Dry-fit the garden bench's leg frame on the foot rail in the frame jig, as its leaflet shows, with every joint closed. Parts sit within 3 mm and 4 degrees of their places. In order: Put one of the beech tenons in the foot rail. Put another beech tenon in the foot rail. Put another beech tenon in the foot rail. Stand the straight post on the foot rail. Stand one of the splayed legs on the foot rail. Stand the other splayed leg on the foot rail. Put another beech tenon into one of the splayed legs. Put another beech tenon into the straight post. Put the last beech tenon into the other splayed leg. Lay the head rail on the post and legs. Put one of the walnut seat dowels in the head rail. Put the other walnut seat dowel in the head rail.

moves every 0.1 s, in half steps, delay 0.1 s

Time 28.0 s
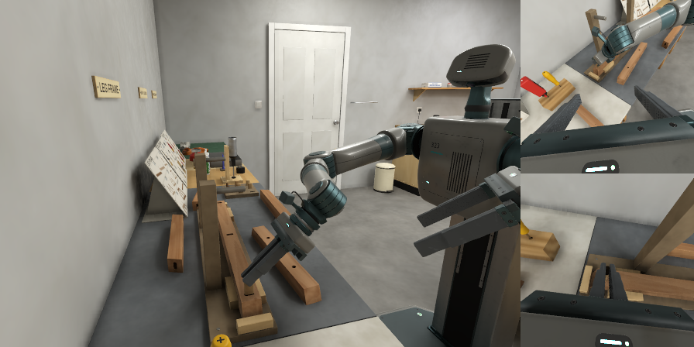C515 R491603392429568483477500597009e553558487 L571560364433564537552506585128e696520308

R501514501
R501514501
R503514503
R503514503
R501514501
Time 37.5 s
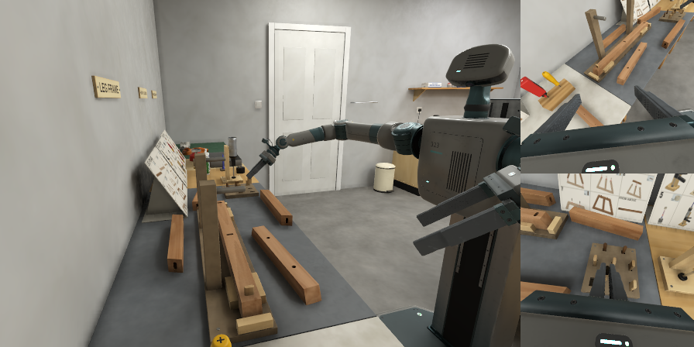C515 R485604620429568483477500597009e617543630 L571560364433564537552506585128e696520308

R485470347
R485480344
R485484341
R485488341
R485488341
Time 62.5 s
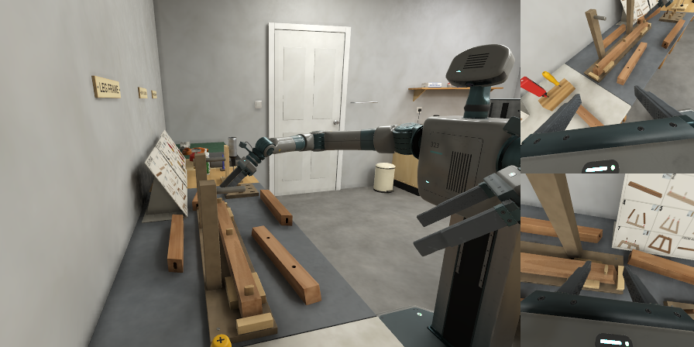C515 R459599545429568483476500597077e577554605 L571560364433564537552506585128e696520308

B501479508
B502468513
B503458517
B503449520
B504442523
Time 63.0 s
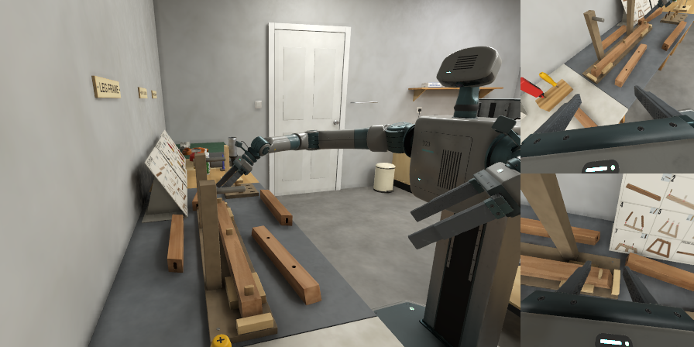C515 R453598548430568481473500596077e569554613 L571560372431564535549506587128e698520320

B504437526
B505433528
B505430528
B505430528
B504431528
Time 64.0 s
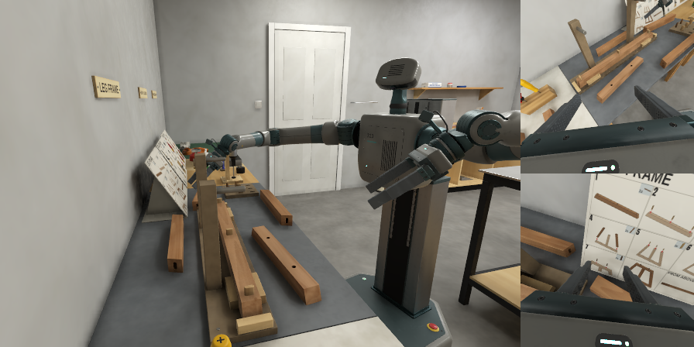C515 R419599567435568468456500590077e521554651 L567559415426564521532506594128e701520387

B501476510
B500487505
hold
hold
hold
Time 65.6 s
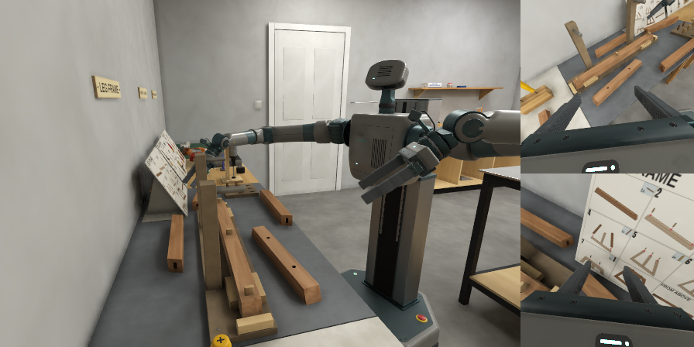C515 R415600573445572457436497577077e515552661 L566560421426564519529506595128e701520398

R529510560513424493500
R532512563514422492500
R533510565513422490500
R532510563512422492500
R531510559512428492500
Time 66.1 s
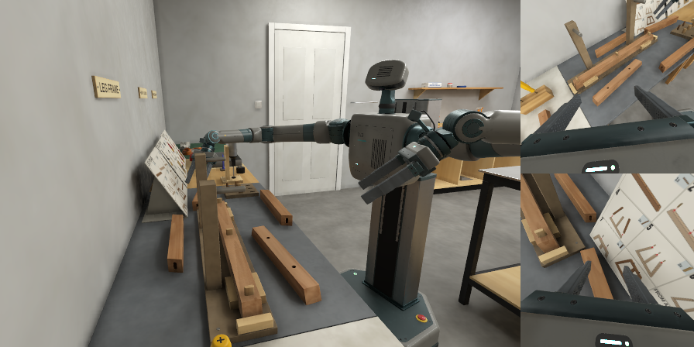C515 R420603585474579444408497538077e514551661 L566560421426564519529506595128e701520398

R528514553510436493500
R524524540509450495500
R518534527506466497500
R512532516
R507524510503492500500
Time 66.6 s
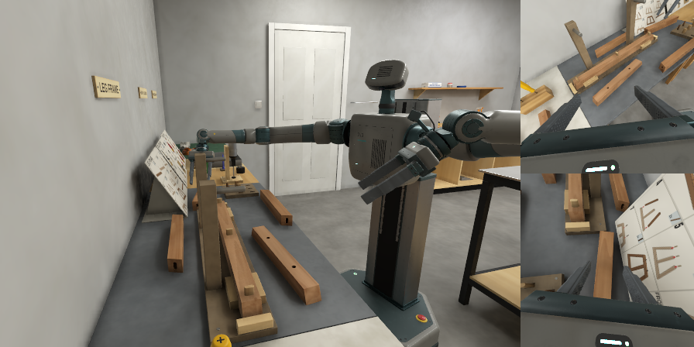C515 R425607595500582443400500499077e508552650 L566560421426564519529506595128e701520398

R504510504
hold
hold
hold
hold
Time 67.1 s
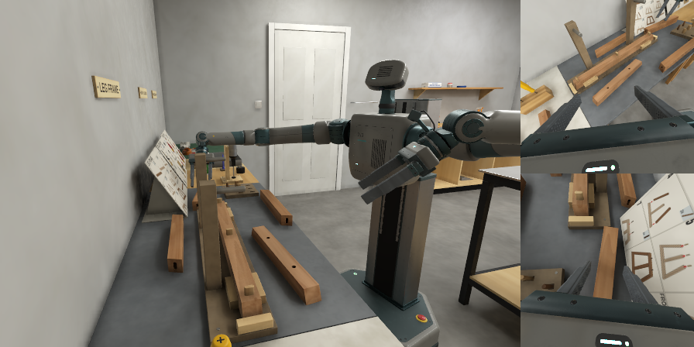C515 R425610596502583444400500495077e508553649 L566560421426564519529506595128e701520398

R503524492
R503550483501498499483
R505572476
R504576475
R503568480
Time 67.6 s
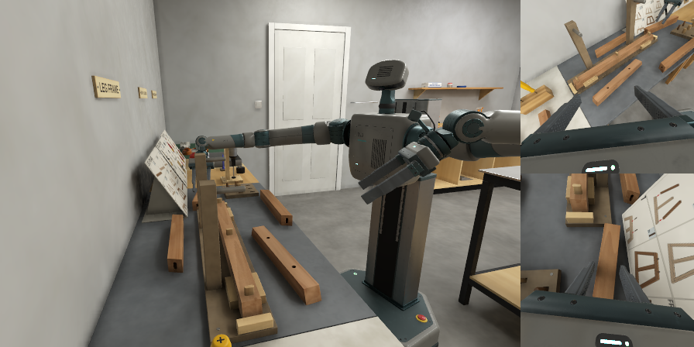C515 R425617593503583444400500495060e507556647 L566560421426564519529506595128e701520398

R503554483
R505534490
hold
hold
R501500499500500500460
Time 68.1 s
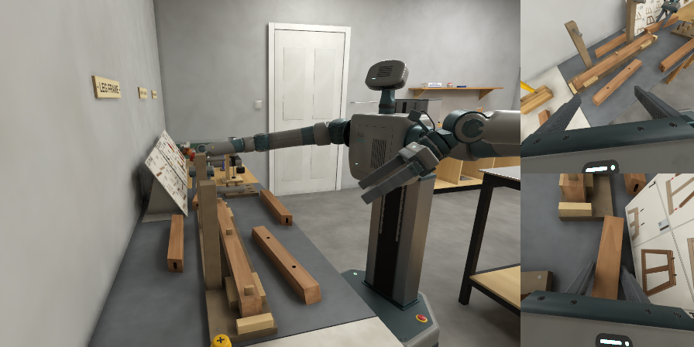C515 R426626591503583444400501495060e507560644 L566560421426564519529506595128e701520398

R501498501500500500460
R501498501500500500460
R501498501500500500490
R503498500500500500490
R503498500500500500490
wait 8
R504468499
R507436499501500501500
R517398498501500504500
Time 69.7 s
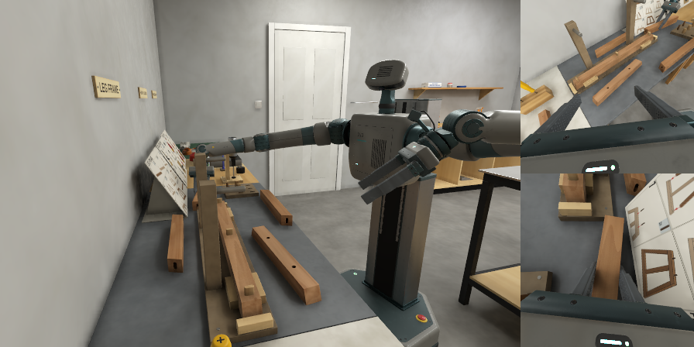C515 R426626591503583444400501495047e507560645 L566560421426564519529506595128e701520398

R533370497503498506500
R561370492505492509500
R587378487508488512500e540444580
R605394478511482514500
R617406467514480520500
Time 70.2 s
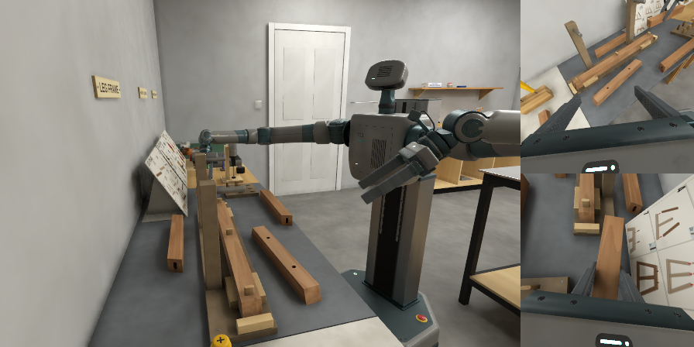C515 R432605589501585447400496492047e512551656 L566560421426564519529506595128e701521398

R619414451518474525500
R615422436522468529500
R604432418527464535500
R595440402530460541500
R584446391533456543500
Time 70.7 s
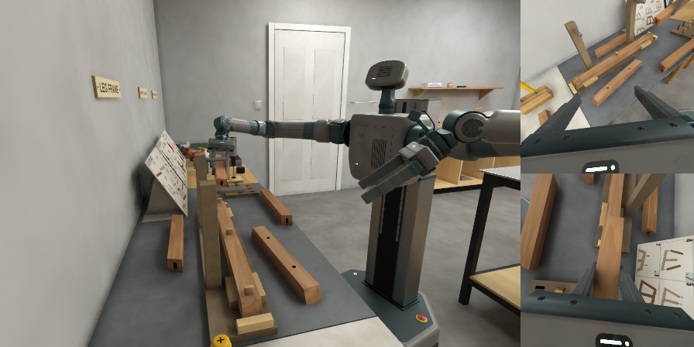C515 R453590580494590458405482475047e518544667 L566560421426564519529506595128e701520398

R580450384534454545500
R574452381534454545500e442472409
R572454378535454546500e438464393
R569454378534454548500e438462382
R569454375534454548500e439460365
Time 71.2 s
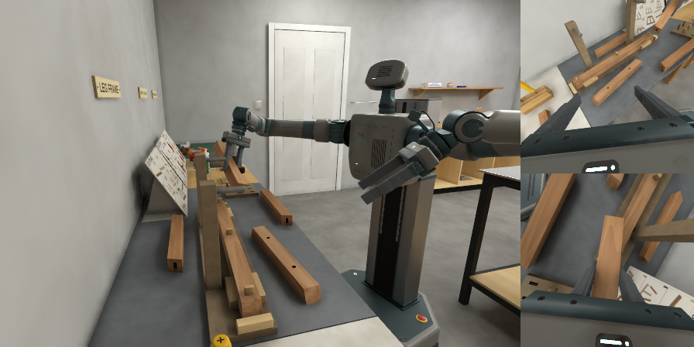C515 R468581559477594475425466444047e510540654 L566560421426564519529506595128e701520398

R569452375534452548500e444456353
R568452373535454546500e450448341
R568452373535454546500
R566452372534454548500e474424327
R561456366535452549500e488410324
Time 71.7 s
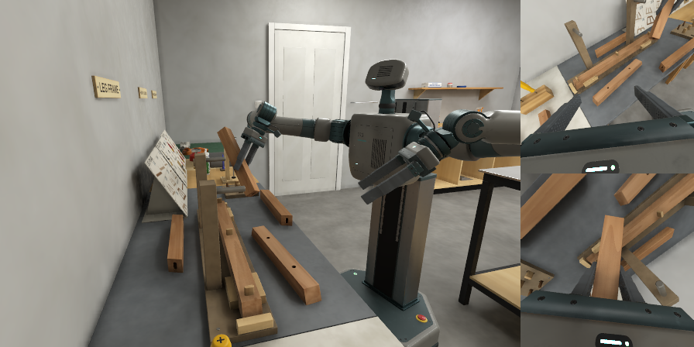C515 R481573534454588486458464417047e499531627 L566560421426564519529506595128e701520398

R554460362535452549500e505390325
R541472357537450551500e518404321
R527480354537452551500e527426324
R516490356535452549500
R506498363533456546500
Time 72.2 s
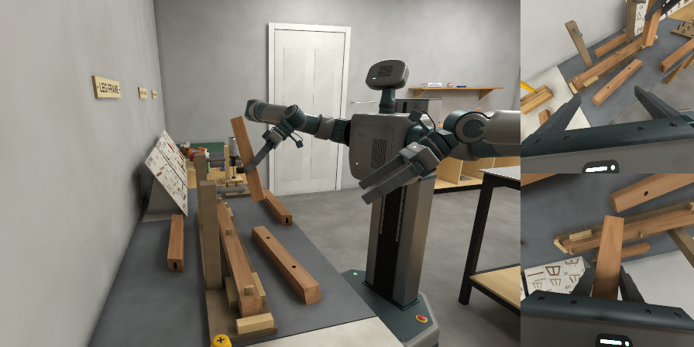C515 R490567507432572487497479402047e499513593 L566560421426564519529506595128e701520398

R489508384526464536500
R473520410518472527500
R464526441511482517500
R460528466
R471518486
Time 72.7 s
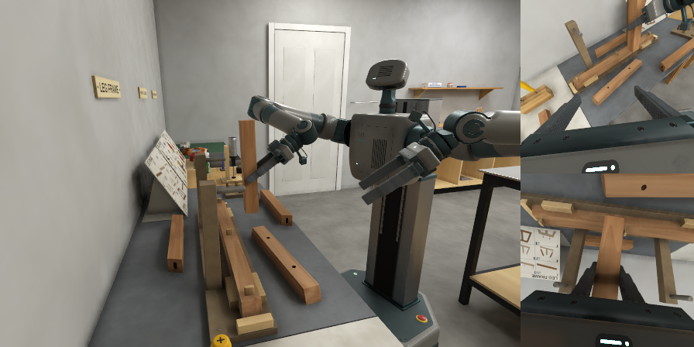C515 R488569485420557481522499402047e503511572 L566560421426564519529506595128e701520398

R483508497
hold
hold
hold
hold
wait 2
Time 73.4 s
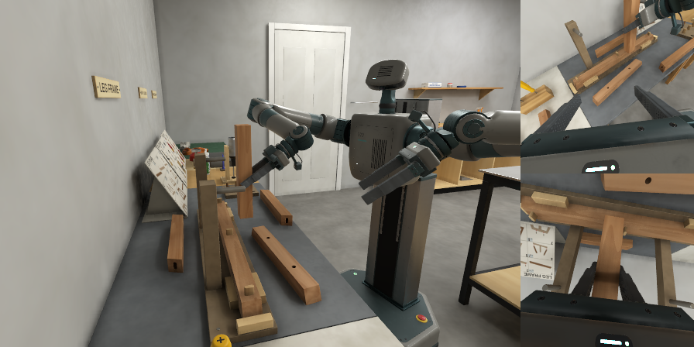C515 R484572483420556480524500403047e503513572 L566560421426564519529506595128e701520398

hold
R500496506
hold
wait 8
R486498485
R471500467
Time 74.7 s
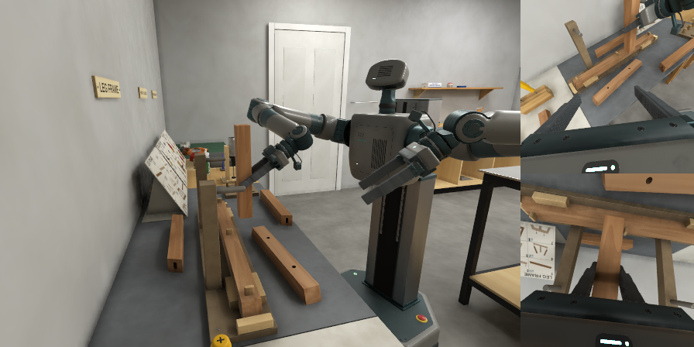C515 R484572483420556480524500403047e503513572 L566560421426564519529506595128e701520398

R456502445500500503500
R448502433500500503500
R447502432
R454504439
R466508455
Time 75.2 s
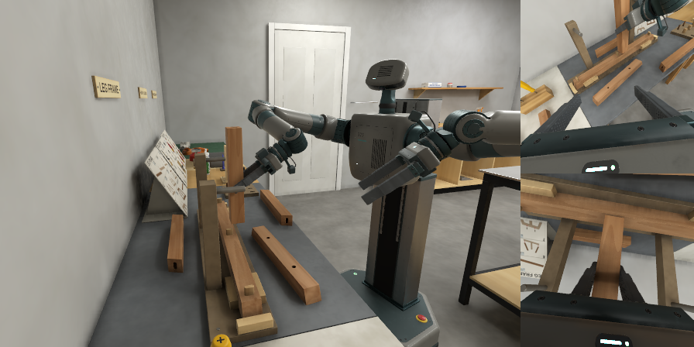C515 R476574474419556481523501403047e504516566 L566560421426564519529506595128e701520398

R480514473
R489512486
R496506496
hold
hold
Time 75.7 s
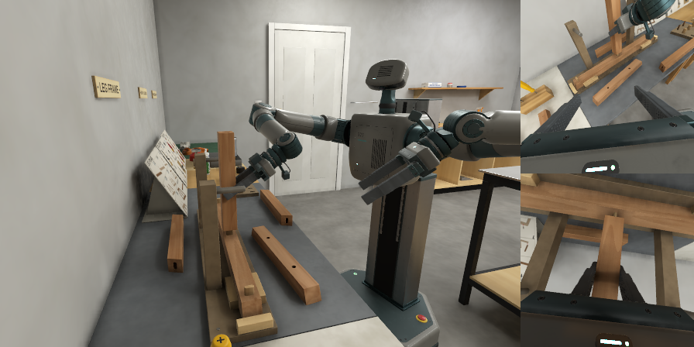C515 R471576467419556481524501403047e505519561 L566560421426564519529506595128e701520398

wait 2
R503498503
R503500503
R503506503
R503508503
R503512503
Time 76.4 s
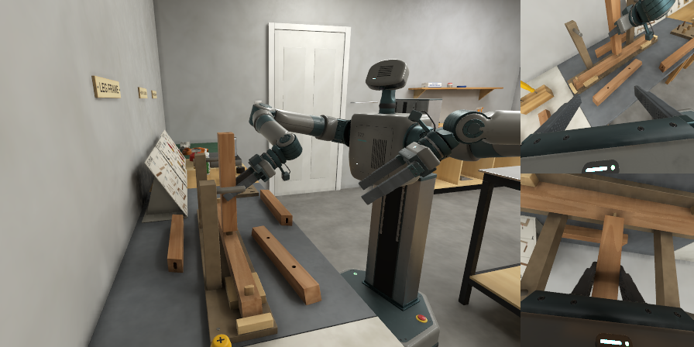C515 R471577467419555480524500403047e505519561 L566560421426564519529506595128e701520398

R503512503
R503512503
R503512503
R501512501
R500512503
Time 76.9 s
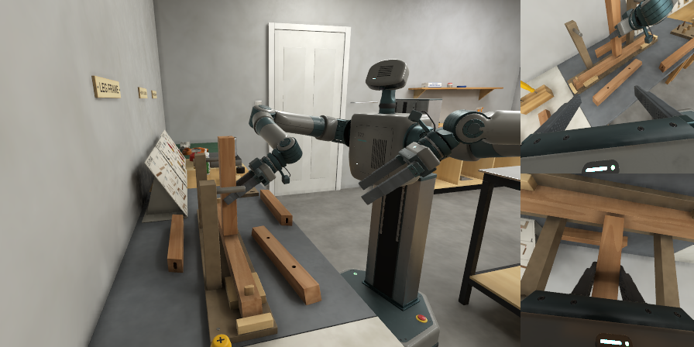C515 R471580467419555480524501403047e505521561 L566560421426564519529506595128e701520398

R500512503
R500512503500500500525
hold
hold
hold
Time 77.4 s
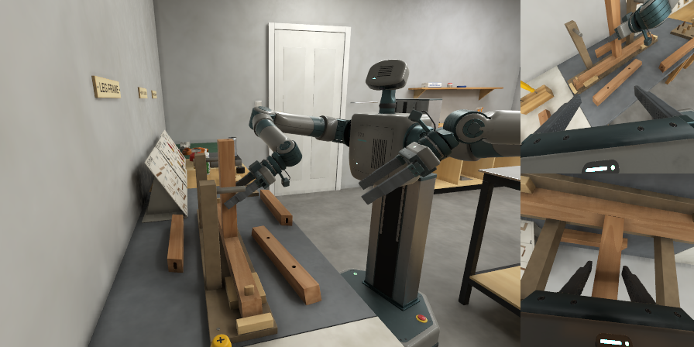C515 R471583467419556481524501403072e505522560 L566560421426564519529506595128e701520398

hold
R501500504
hold
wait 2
R527482508
R553462516
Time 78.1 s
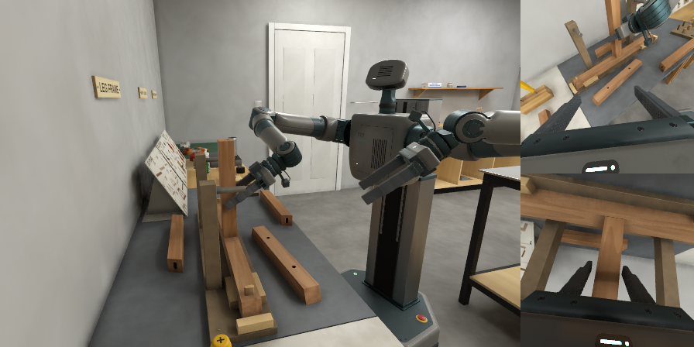C515 R471583467419556481524501403072e505523560 L566560421426564519529506595128e701520398

R586440521
R605424527
R616416533499502499500
R613408544497504497500
R583402565492510488500
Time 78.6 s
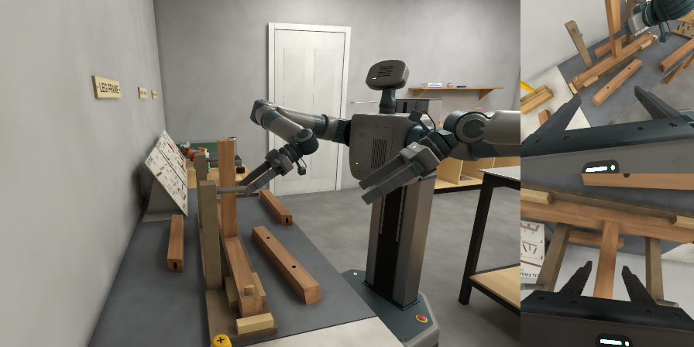C515 R488572471419556480524500403072e507515560 L566560421426564519529506595128e701520398

R547396588488516478505e504414571
R511394605483522470500e494418607
R489394614477524464500e489432628
R479396618476526462500e486452640
R474396618476528460500
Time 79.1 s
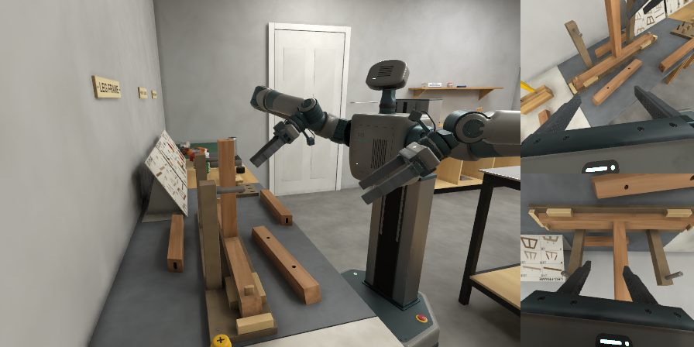C515 R494553488426565482512487402077e507501573 L566560421426564519529506595128e701520398

R471398618476528460500
R472396617476528460500
R472396617476526462500
R472396617476526462500
R472396617476526462500
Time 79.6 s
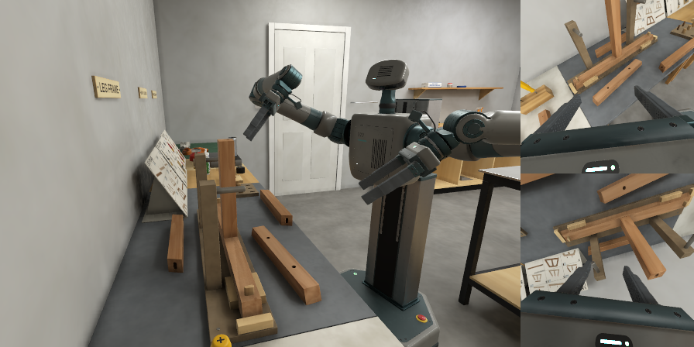C515 R489533509442580482490471405077e505495600 L566560421426564519529506595128e701520398

R474396615476526462500
R474398612476526462500
R475400611476526462500e527480590
R476406603477524467500e533472582
R479414594480522470500e533472568
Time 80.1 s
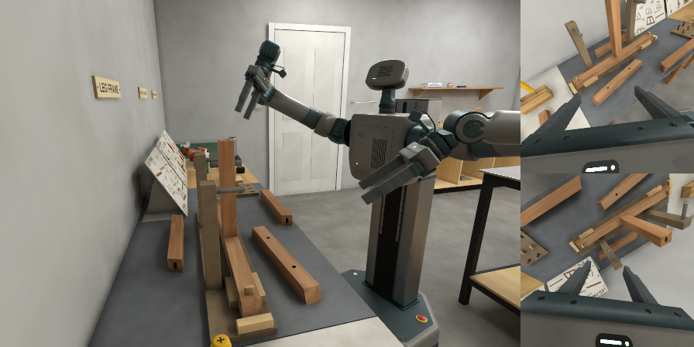C515 R484514530460589477466462414077e508494620 L566560421426564519529506595128e701520398

R483428579482518475500
R485440563486516480500
R492462541
R495478524496506493500
hold
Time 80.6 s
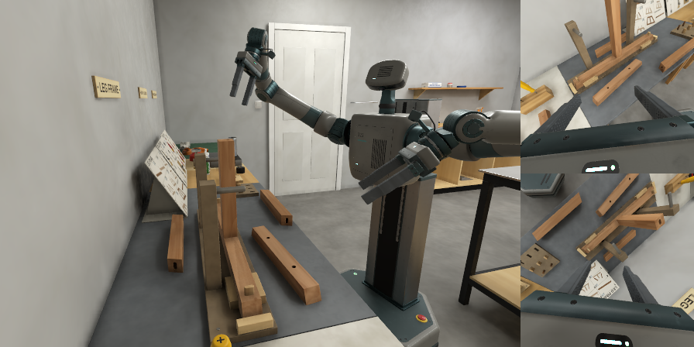C515 R480502543471591472451460422077e513490630 L566560421426564519529506595128e701520398

hold
hold
hold
B503502503
B512506511
B525513523
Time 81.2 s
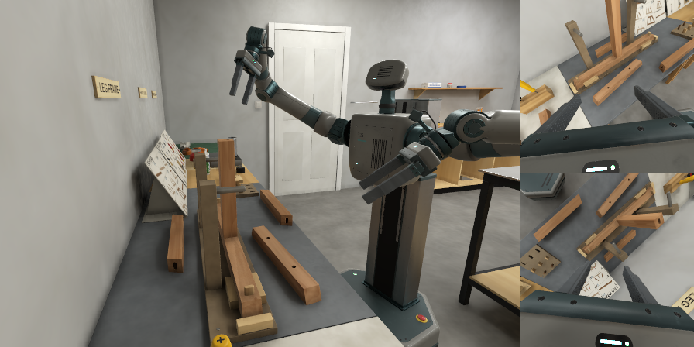C515 R480501543472591471451460423077e513490630 L567559420425564518529506596128e701520398

B538520535
B547526544
B552529548
B553529549
B550527547
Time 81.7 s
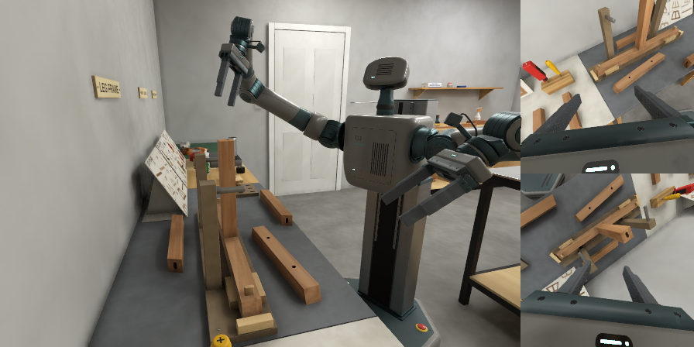C515 R470502497476592468462461416077e493490593 L573560388424564508515506599128e709520387

B543524542
B533518532
B520511520
hold
hold
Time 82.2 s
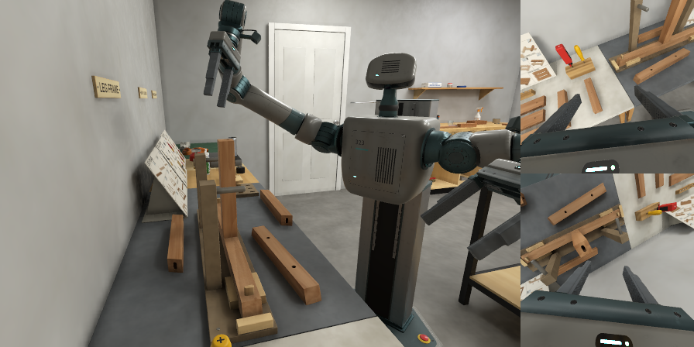C515 R468502459480592466472461412077e478490554 L583560363423564499504505600128e719521377

R501496510
hold
hold
hold
hold
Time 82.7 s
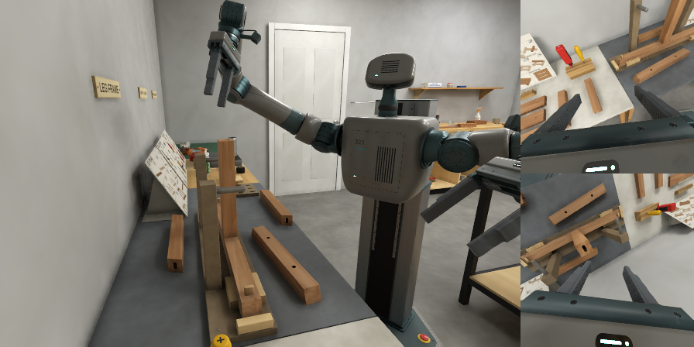C515 R468502460480592465472461412077e478490553 L583560364423564499503506600128e719520377

hold
hold
hold
hold
hold
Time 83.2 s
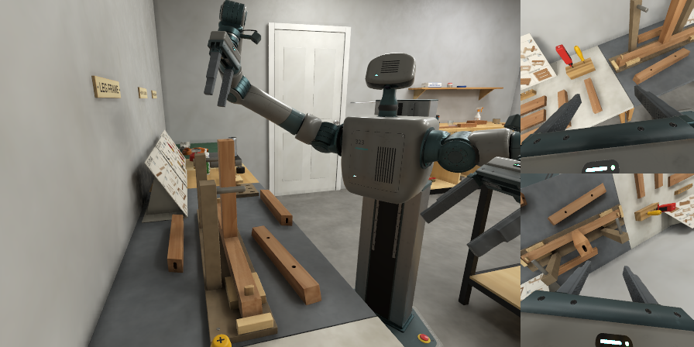C515 R468502461480592465472461412077e478490553 L583560365423564499504506600128e719520377

hold
R486512508497506491500
R470528512493510481500
R450548520490518471500
R437562524488522464500
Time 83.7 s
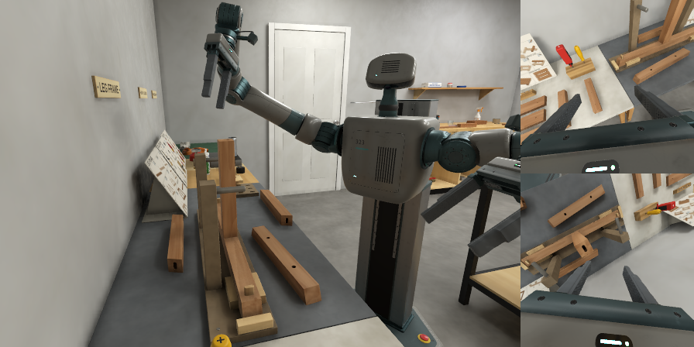C515 R466504461483592464467461414077e477491554 L583560364423564499504506600128e719520377

R428574526486524459500
R426582526484526457500
R426590526484526457500
R424598525484528457500
R426606523484526457500
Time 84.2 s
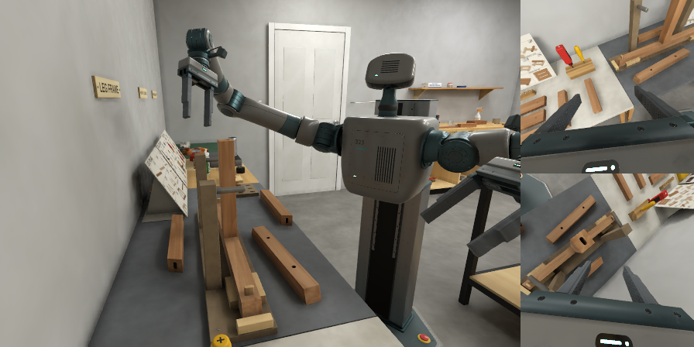C515 R453519465502590457444466425077e472504561 L583560365423564499504506600128e719520377

R424614525486528456500e486582543
R426620523486528456500e488578536
R426624523486528456500e490578534
R429628523486526459500e492578529
R431630521486524461500
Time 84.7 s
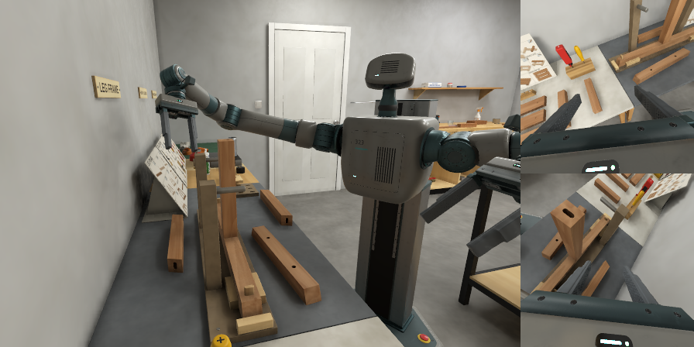C515 R438541469519583447423479439077e469520568 L583560365423564499504506600128e719521377

R439634519488522464500
R444638517490520469500
R454644516491518473500
R463646513492514480500
R473650509493512484500
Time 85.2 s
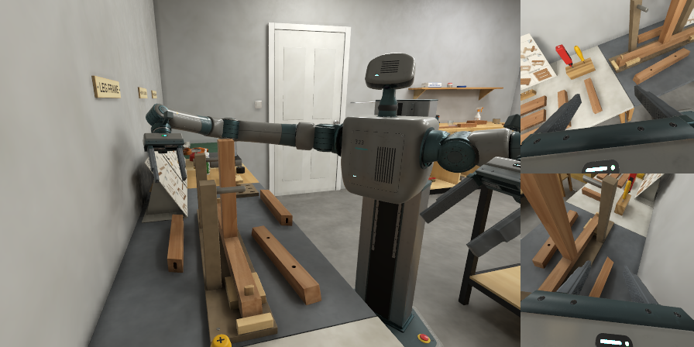C515 R427568472529573438413494451077e468534572 L583560365423564499504506600128e719520377

R481650507495508489500
R484648507497506491500e502558496
R491640508499506493500
R497624514
R504606519
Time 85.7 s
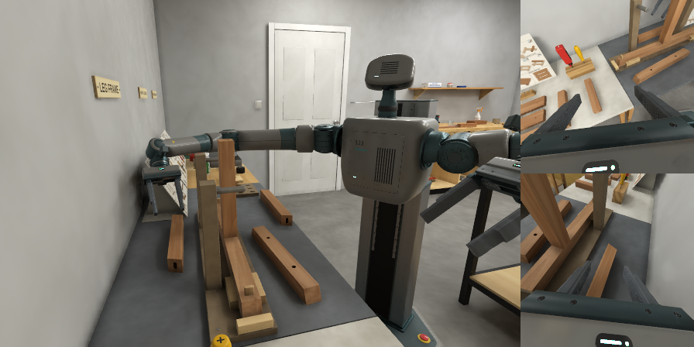C515 R423596474532569435410499456077e468547572 L583560365423564499504506600128e719521377

R511584523
R513562523
R511538517
hold
hold
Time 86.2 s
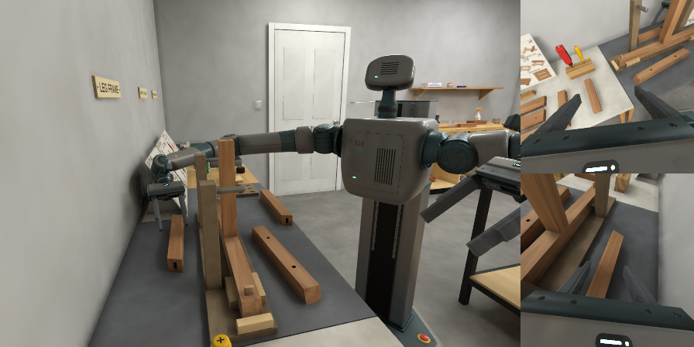C515 R425610477531569434410500457077e469553575 L583560365423564499504506600128e719521377

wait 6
R503498500
hold
hold
hold
R507522490499500499500
R515544481499500499490
R518564472
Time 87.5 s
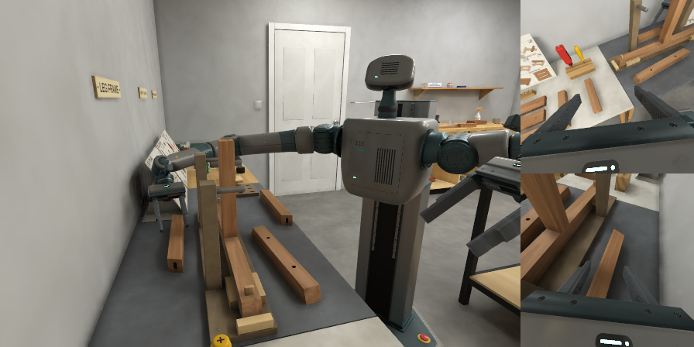C515 R425611477531569434410500457077e469554575 L583560365423564499504506600128e719521377

R518566472
R513560476
R510548482
R507532487
hold
